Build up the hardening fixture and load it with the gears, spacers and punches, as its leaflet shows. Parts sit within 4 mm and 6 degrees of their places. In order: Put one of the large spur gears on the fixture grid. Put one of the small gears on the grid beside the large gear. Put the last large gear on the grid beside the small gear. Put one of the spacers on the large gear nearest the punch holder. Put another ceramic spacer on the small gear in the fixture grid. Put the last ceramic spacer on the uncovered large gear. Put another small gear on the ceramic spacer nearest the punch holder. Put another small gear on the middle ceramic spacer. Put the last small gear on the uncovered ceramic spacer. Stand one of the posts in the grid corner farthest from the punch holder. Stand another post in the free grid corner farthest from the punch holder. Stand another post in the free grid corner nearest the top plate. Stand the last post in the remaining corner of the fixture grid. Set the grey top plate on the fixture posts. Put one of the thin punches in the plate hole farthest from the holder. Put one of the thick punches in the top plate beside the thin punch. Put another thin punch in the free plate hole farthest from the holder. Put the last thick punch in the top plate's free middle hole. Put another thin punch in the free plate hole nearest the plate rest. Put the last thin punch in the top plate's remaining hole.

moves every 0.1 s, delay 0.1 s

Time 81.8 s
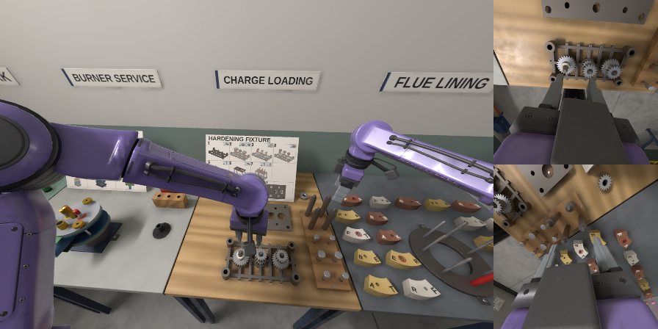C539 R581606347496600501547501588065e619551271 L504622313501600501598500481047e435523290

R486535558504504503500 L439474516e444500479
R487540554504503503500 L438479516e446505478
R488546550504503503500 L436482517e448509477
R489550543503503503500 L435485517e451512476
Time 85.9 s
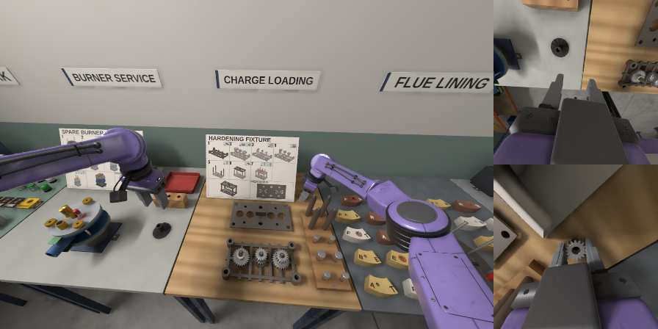C539 R571654383488599508555500584037e591578299 L431604333500600500598500481047e384538265

R487462487e519475491
R478458478500499500500
R468460468500498500500
R461466462499498500500
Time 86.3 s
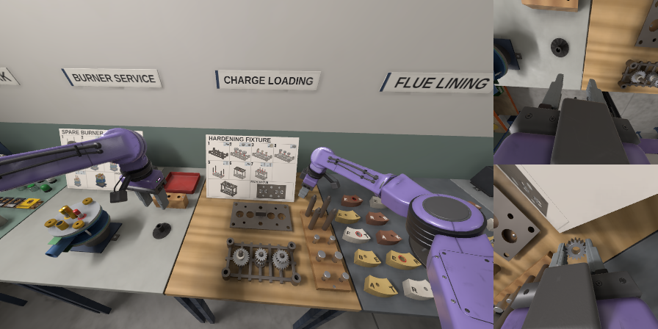C539 R566642378488599508554499584037e597570296 L431605333500600500598500481047e384539265

R456473458499498500500
R454478456499497500500e509478489
R454483455499497501500
R453486454499497501500
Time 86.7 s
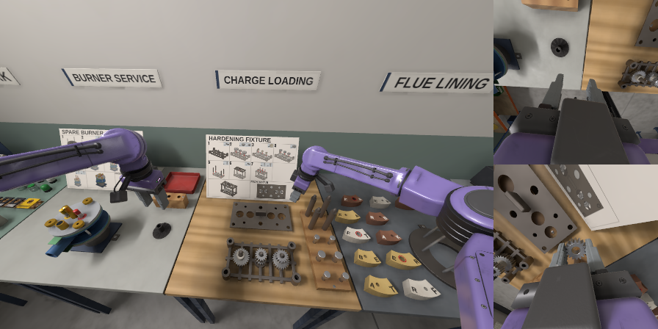C539 R550632363489599508552499586037e602559291 L431604333500600500598500481047e384538265

R453488454
R452491453499497500500e493483499
R452493453e490485501
R452495453499497500500e486486503
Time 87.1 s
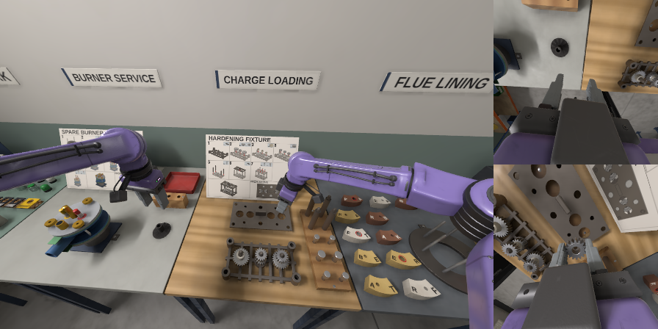C539 R534628347488599507549500587037e602553289 L431604333500600500598500481047e384539265

R452497454e482486504
R452499454500497500500e478486506
R452500454500497500500e474487507
R452502454
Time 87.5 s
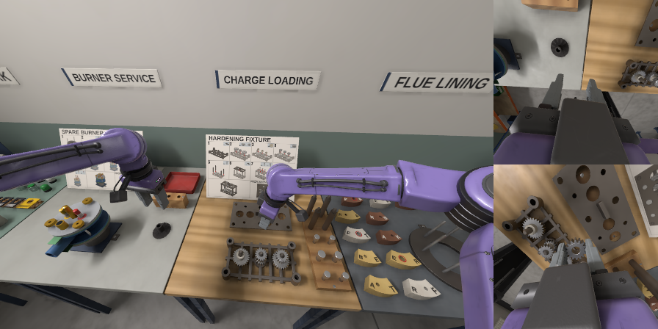C539 R517627330488599507546499589037e596548291 L431604333500600500598500481047e384539265

R455506456499498501500
R459509461
R470510471e476498507
R481509481e484502506
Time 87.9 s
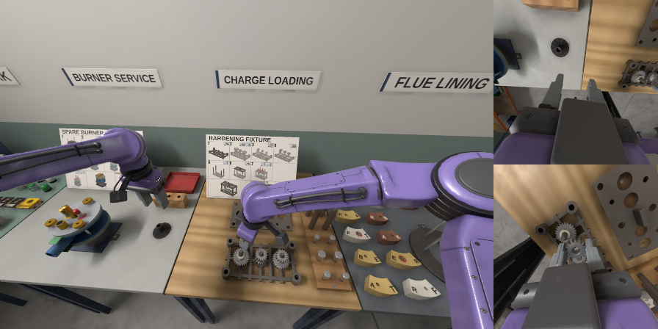C539 R501630315488599506544500590037e585543293 L432604333500600500598500481047e384538265

R492507491500499500500e492503504
R497505496
hold
hold
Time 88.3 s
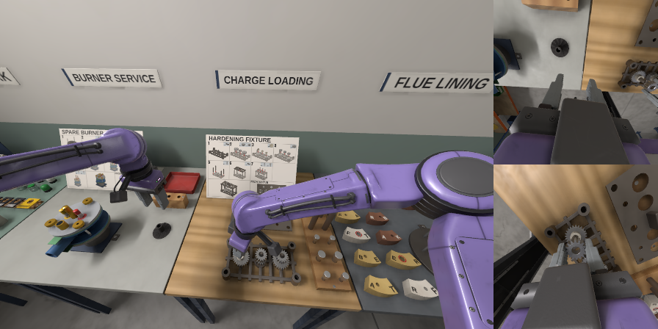C539 R497632312488599506544500590037e580544295 L431605333500600500598500481047e384539265

hold
R499507500
R498514500
R498518500
R499516500
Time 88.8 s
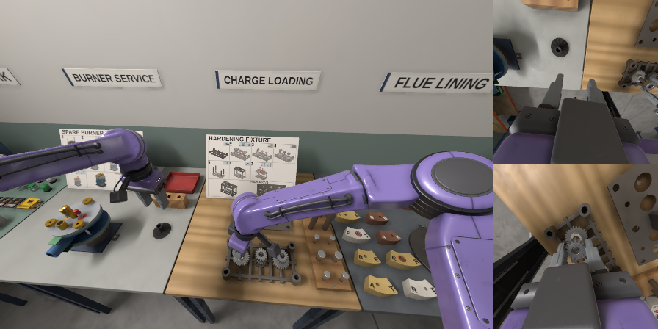C539 R497635312488599506544500590037e579545296 L431604333500600500598500481047e384539265

R500516500
R500516499
R500512500
R500508500e500505502
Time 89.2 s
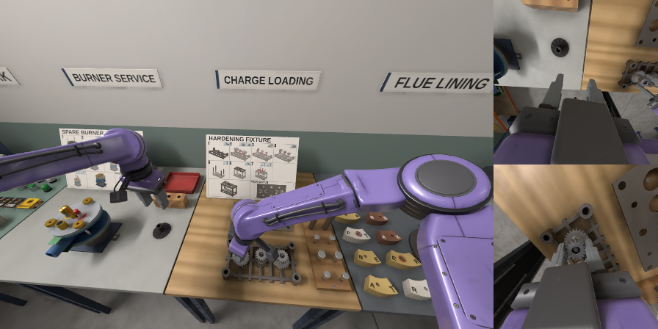C539 R497641312488599506544500590037e577547297 L431605333500600500598500481047e384539265

Re502505502
hold
hold
hold
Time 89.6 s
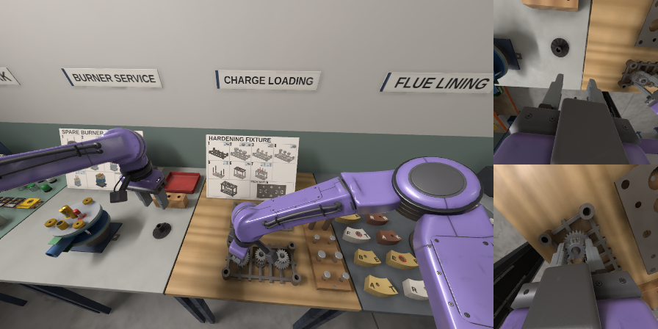C539 R497643312487599506544500590037e577549298 L431605333500600500598500481047e384539265

R500500500500500500510
hold
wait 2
R501498500
R501489500
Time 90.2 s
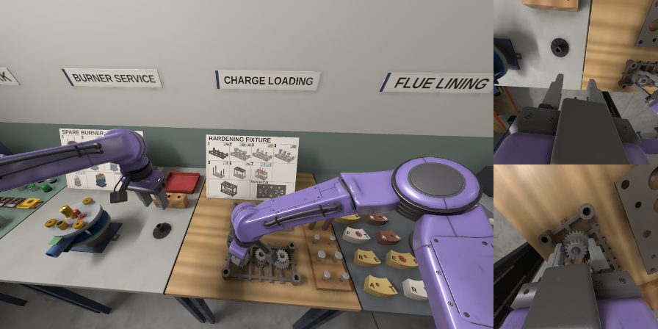C539 R497643312487599506544500590047e577549298 L431605333500600500598500481047e384539265

R501477500
R506467502500501500500
R513462504500502500500e519483487
R529461511499505498500e529485483
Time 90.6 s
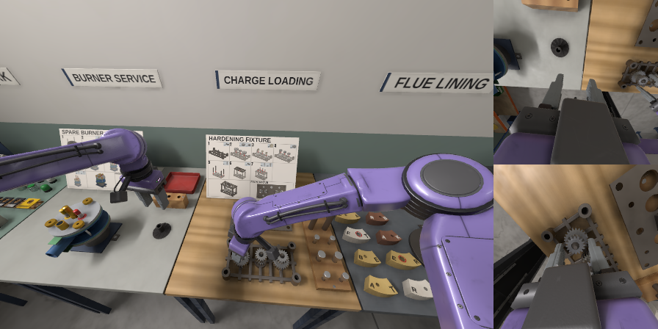C539 R497637312487599506544500590047e579545296 L431605333500600500598500481047e384539265

R542462517498508497500e536487480
R553466521498510497500e540489477
R558471522498510497486e540493476
R560476523498510497500e538496475
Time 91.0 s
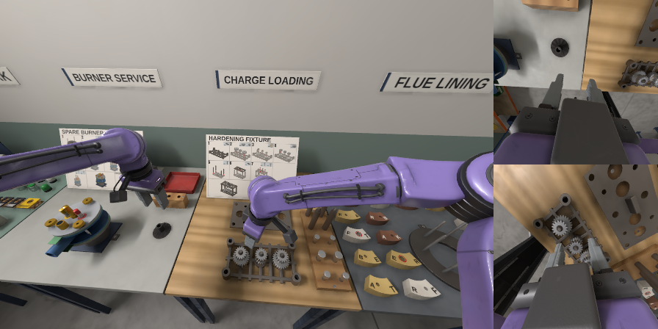C539 R510623317490599506551500586047e591540289 L431604333500600500598500481047e384539265

R561479524498510496500e534499476
R562481524497511496500e531501477
R563483525497511496500e528503479
R564486525497511496500e525504481
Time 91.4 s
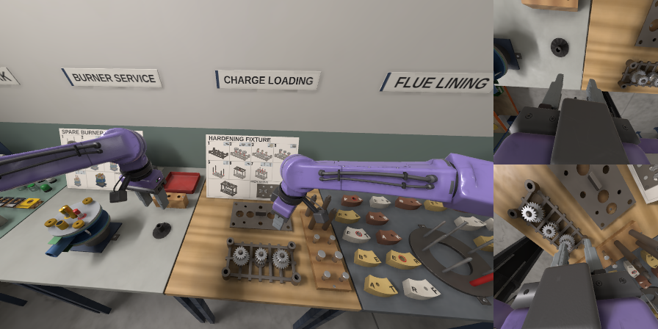C539 R531614326494600504561500579033e604539280 L431604333500600500598500481047e384539265

R564489525498511496500e521505483
R562494524498510497500e518507486
R558498522498508497500e514508490
R544503517498506498500e510508494
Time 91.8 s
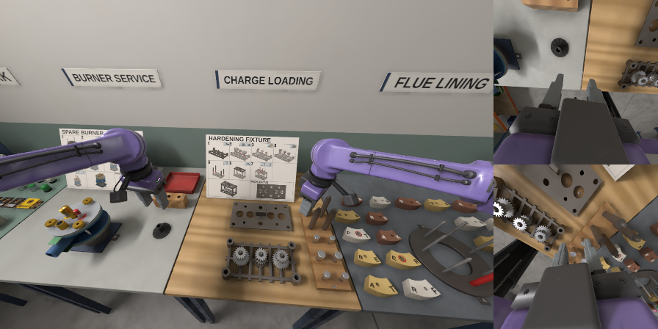C539 R554610334498600502571500570033e612541274 L431604333500600500598500481047e384539265

R529506511499503498500e506507498
R515507506
R506505503
R502503501
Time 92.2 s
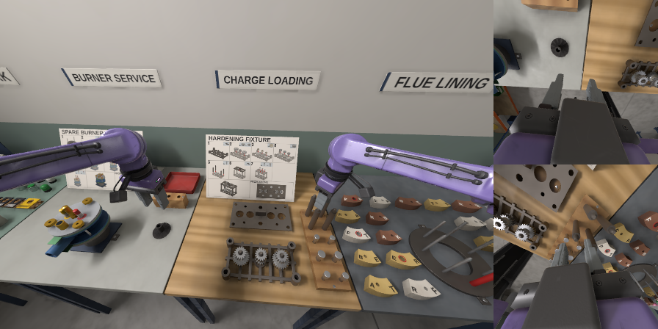C539 R566611339499600500575500566033e615544272 L431604333500600500598500481047e384539265

hold
hold
hold
R498510500
R497521500
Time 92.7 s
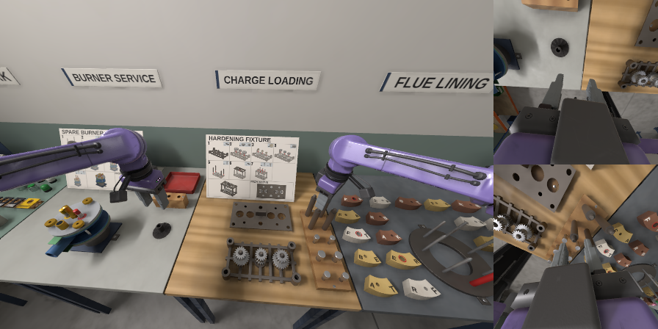C539 R567612339500600500575500566033e616544272 L431604333500600500598500481047e384539265

R497533500
R499538501
R500536500e501515508
R500528500
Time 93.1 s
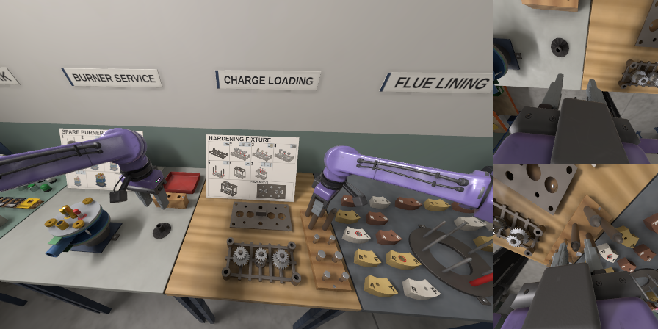C539 R566622340500600500575500567033e615547275 L431604333500600500598500481047e384539265

R500518500
R500509500
R500504500
hold
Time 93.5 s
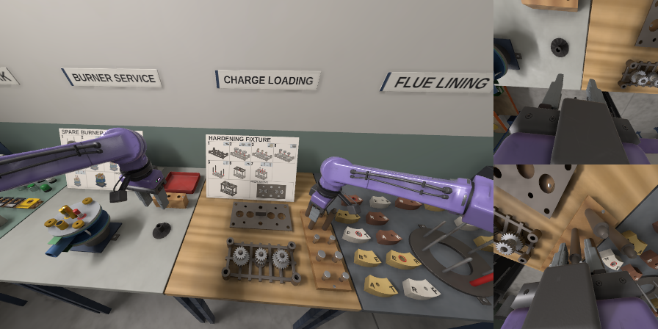C539 R566630340500600500575500567033e615550276 L431604333500600500598500481047e384538265

hold
R500500500500500500467
hold
hold
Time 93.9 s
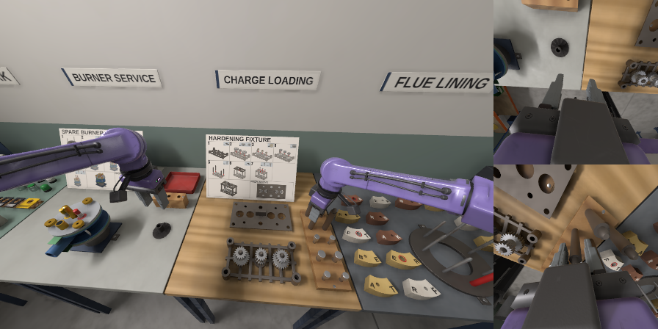C539 R566630340500600500575500567020e615551277 L431604333500600500598500481047e384538265

hold
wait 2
R500488500
R499477499
R494467497
